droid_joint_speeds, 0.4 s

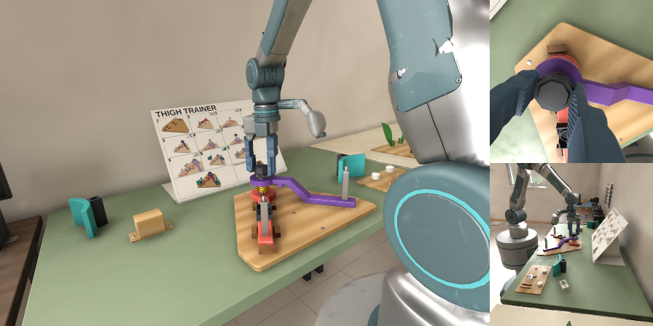R joints -4 18 113 0 49 -136, 506 34 95, 1 0 -100, -64 -77 0, 41. Torso joints 20. Base. Camera -110 261 321, 93 -24 -29, -27 -96 -7

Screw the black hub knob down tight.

[-0.06, -0.02, 0.04, 0.01, -0.02, 1.69, 0.65, 0.000, 0.000, 0.000, 0.000]
